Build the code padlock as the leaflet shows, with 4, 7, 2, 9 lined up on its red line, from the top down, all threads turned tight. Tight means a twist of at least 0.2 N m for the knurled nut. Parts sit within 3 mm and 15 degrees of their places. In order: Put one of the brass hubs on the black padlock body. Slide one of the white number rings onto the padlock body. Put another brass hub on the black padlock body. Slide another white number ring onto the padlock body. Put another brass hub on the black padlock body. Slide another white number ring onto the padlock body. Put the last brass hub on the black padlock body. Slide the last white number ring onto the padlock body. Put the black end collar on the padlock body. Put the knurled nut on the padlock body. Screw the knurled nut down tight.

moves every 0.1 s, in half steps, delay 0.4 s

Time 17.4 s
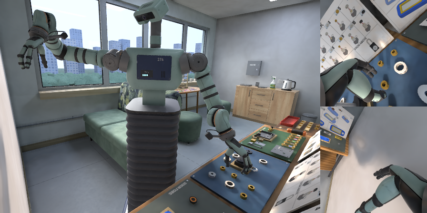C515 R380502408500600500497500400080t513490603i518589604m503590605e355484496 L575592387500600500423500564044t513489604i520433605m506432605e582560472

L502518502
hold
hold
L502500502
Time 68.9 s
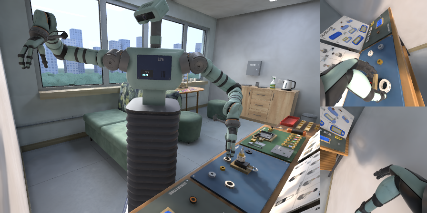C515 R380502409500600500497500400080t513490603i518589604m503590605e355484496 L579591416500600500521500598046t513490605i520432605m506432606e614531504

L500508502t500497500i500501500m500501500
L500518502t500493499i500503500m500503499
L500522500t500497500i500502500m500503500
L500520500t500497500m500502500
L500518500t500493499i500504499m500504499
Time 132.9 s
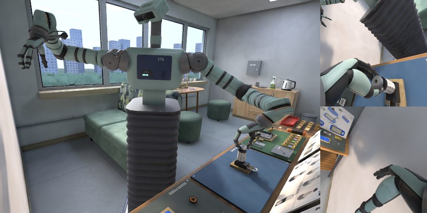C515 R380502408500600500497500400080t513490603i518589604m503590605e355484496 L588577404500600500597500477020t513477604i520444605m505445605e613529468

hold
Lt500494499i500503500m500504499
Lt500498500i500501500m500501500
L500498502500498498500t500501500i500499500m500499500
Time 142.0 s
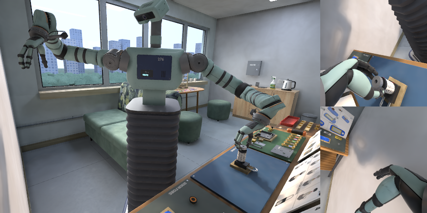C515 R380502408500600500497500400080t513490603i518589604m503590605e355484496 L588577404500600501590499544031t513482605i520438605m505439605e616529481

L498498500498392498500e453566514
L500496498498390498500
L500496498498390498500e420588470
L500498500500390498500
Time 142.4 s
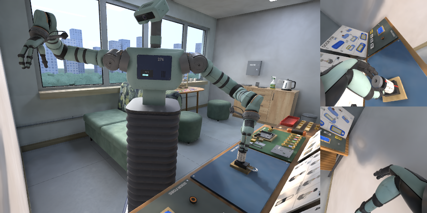C515 R380502409500600500497500400080t513490603i518589604m503590605e355484496 L588577405500600501529499596032t513483605i520439605m506439605e614532496

L500498500500390498500
L500498498501392496500
L498496500503394496500
L496498501505410497500
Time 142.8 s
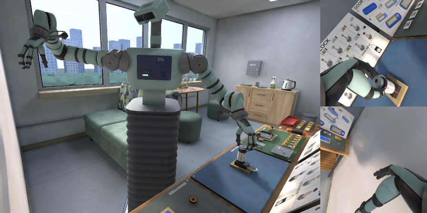C515 R380502409500600500497500400080t513490603i518589604m503590605e355484496 L588577404499600500450499586032t513483605i520439605m506439605e602548495

L494500501505432497500
L496498501502462498500
L500498502
L502498502500498498500
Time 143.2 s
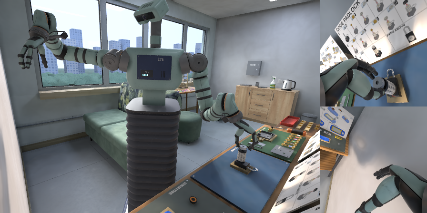C515 R380502409500600500497500400080t513490603i518589604m503590605e355484496 L589577404498600499403499524032t513483605i520439605m506439605e571565480

hold
hold
hold
L502498500
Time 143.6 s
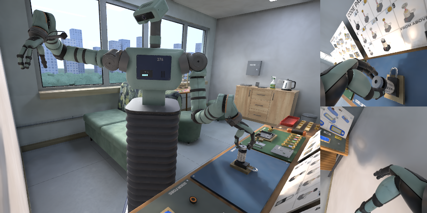C515 R380502408500600500497500400080t513490603i518589604m503590605e355484496 L588577404499600500400499500032t513483605i520439605m506439605e557566471

hold
L504498501
hold
hold
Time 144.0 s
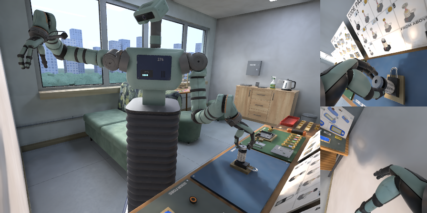C515 R380502408500600500497500400080t513490603i518589604m503590605e355484496 L588577404500600500400500500032t513483605i520439605m506439605e556566471

L502498500
hold
Lt500495500i500505500m500505500
hold
Lt500495500
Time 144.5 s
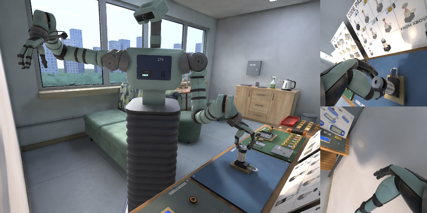C515 R380502408500600500497500400080t513490603i518589604m503590605e355484496 L588577404500600500400500500032t513483605i520439605m506439605e557566471

Lt500500499i500505500m500505500
Li500505500m500505500
Li500505500m499500500
Lt500495499i500500499m499501499
Lt501489499i499501499m500502499
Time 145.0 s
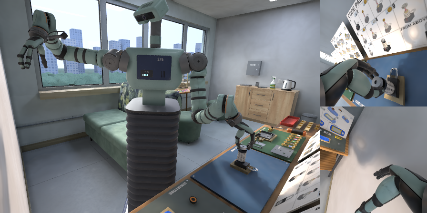C515 R380502408500600500497500400080t513490603i518589604m503590605e355484496 L588577404500600500400500500024t513480605i520444605m506443605e557566471

Lt501486498i499503499m500505498
Lt501490498m500504498
L504498503500512500500m500505498
L504498501500534500500i499505498e552500531
L504498503500558500500t501491498
L504498503500582502500t501489497i499505498m500506498e630474571
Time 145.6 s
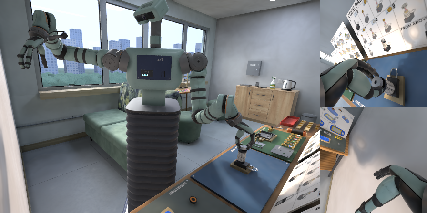C515 R380502408500600500497500400080t513490603i518589604m503590605e355484496 L588577404500600500400500500021t513478604i520445605m505444605e557566471

L504498503500596502500t500487497i499506499
L502498502500600502500
L502496502500600502500
L502498502500600502500
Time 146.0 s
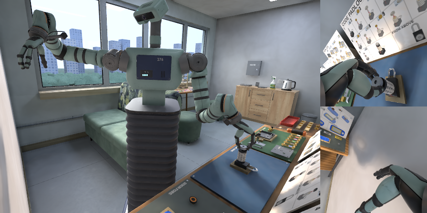C515 R380502408500600500497500400080t513490603i518589604m503590605e355484496 L588577404501600500403501524021t513478604i520446605m505445605e567566477

L502498502499600504500
L502496500499600504500
L502498500500600502500e556420503
L502498500500598502500
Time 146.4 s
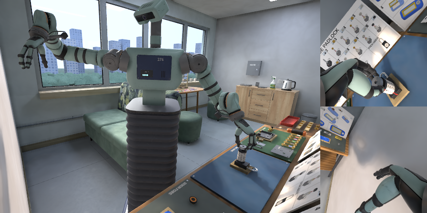C515 R380502409500600500497500400080t513490603i518589604m503590605e355484496 L588577404501600501444500583020t514478604i520445605m505445605e598552492

L502496500499598504500e531448471
L504496501499598504500
L504498501500598502500e505492444
L502498498500600502500
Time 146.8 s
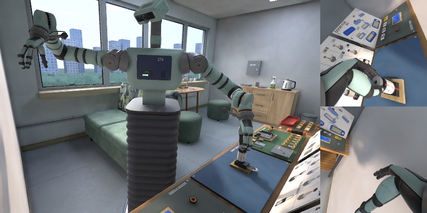C515 R380502409500600500497500400080t513490603i518589604m503590605e355484496 L588577404501600501517499599020t514478604i520445605m505445605e614533496

L500498498500600502500
L502498500500600502500t498488497i499507498
L502496500500590500500
L502496498500572500500
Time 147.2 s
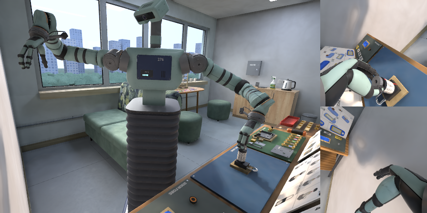C515 R380502409500600500497500400080t513490603i518589604m503590605e355484496 L588577404500600501584499554020t514478604i520445606m505445605e618526483

L502496500500548500500
L500496500500522500500
hold
L502498502
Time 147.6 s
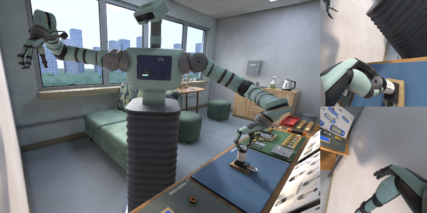C515 R380502408500600500497500400080t513490603i518589604m503590605e355484496 L588577404500600500599500488020t513477604i520445606m505445605e616525468

L502498502
hold
hold
Lt500494499i500503499m500503499
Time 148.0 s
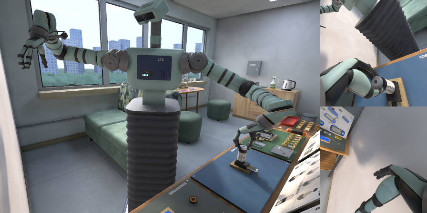C515 R380502408500600500497500400080t513490603i518589604m503590605e355484496 L588577404500600500596501473020t513478604i520445605m505445605e615524466

L500498502500498500500t499500500i500501500m500501500
L500498502500494500500t500501500i500499500m500499500
L502498500500488500500t500501500i500498500m500498500
L502498500500470500500t500502500i500498500m500498500
L500496500500446500500t500503500i499497500m500497500
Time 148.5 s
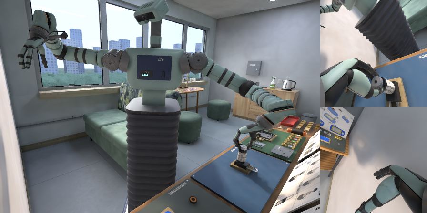C515 R380502408500600500497500400080t513490603i518589604m503590605e355484496 L588577404500600500596500473021t513478604i520445605m505444605e615524466

L500498502500422500500t500504500i499495500m500496500e511508569
L501498504498404498500
L501496504498396500500i500497500
L500496502498394500500e505498576
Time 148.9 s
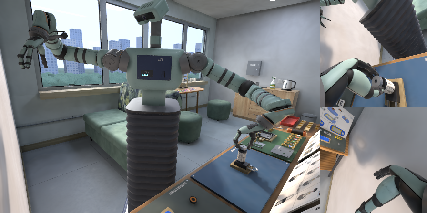C515 R380502408500600500497500400080t513490603i518589604m503590605e355484496 L588577404500600501600500490025t513480604i521442606m506442605e616525468

L500498502500394500500
L498498502498396500500i500501500e493512552
L496498501498396500500
L498496500498394500500e460568524
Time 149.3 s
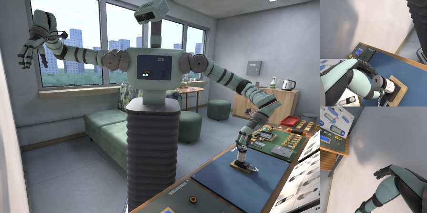C515 R380502409500600500497500400080t513490603i518589604m503590605e355484496 L589577404501600501581499559032t513483604i520438606m506438605e619524484

L500496498498394500500
L502496498498394498500e434592481
L502498500499394496500
L500498500501394496500
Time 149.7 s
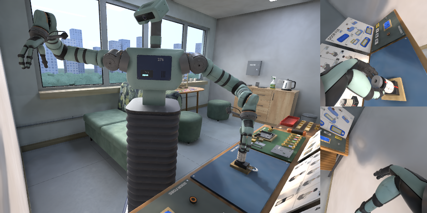C515 R380502409500600500497500400080t513490603i518589604m503590605e355484496 L588577404500600502515498599032t513483604i520438606m506438605e617528495

L498496498500392498500
L498496498500396498500
L498498502503414496500
L498500502503434496500
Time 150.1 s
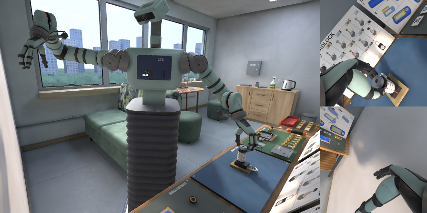C515 R380502409500600500497500400080t513490603i518589604m503590605e355484496 L589577404499600500439499579032t513483604i520439606m506438605e603547493

L498498502503462496500
L500498502
hold
hold
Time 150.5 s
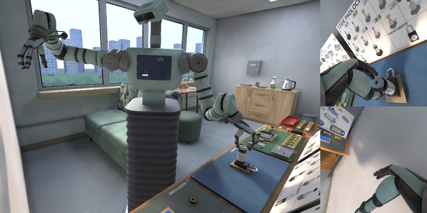C515 R380502408500600500497500400080t513490603i518589604m503590605e355484496 L588577404499600499401499516032t513483604i520439606m506438605e568565476

L502498502500500500500
hold
Lt500495500i500506500m500505500
hold
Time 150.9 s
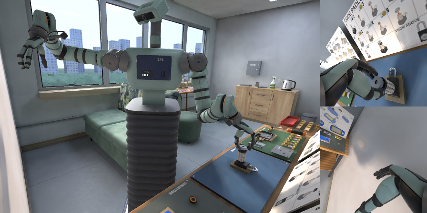C515 R380502408500600500497500400080t513490603i518589604m503590605e355484496 L588577404500600500401500510032t513483604i520439606m506438605e565566474

Lt500495500i500507500m500505500
Lt500501500i500507500m500505500
Lt500501500i500502500m500505500
Li500501499m500505500
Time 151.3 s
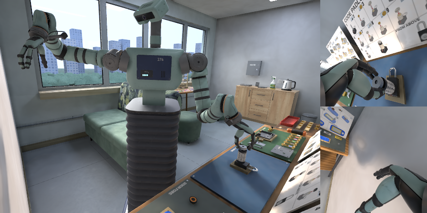C515 R380502408500600500497500400080t513490603i518589604m503590605e355484496 L588577404500600500401500510028t513482604i520441606m506440605e565566474

Lt500498500i500504499m500501500
Lt501492499i499507499m500502499
Lt501487497i499509498m500504498
Lt501489498i499508498
L500498500500514500500
L502498500500540500500t501490498
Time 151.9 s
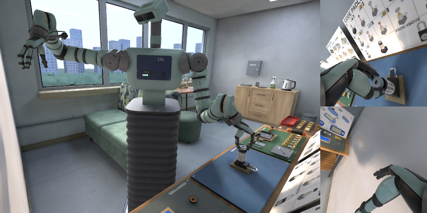C515 R380502408500600500497500400080t513490603i518589604m503590605e355484496 L588577404500600500401500510023t513482605i520446606m506446606e565566474

L502498500500568502500e622464557
L502498502500592502500t501488497i498508497m499504498
L503498505500606502500t501487497m499505498
L501498504499610504500t501486496i498509497
L499498504499610504500m500505498
